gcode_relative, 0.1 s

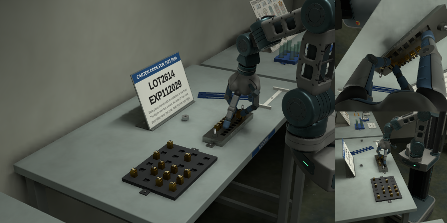R 321 -157 961, 5 -19 -98, 77 -62 16, 9, tips 0 -13 155, 105 0 153, 0 14 157, -98 0 156. Base. Camera 706 1186 1604, -9 -90 -42, -99 11 -3

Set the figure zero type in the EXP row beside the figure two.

G91 G1 X-0.1 Y-0.4 Z-1.3 A-0.3 B-0.3 C-0.4 S0.0
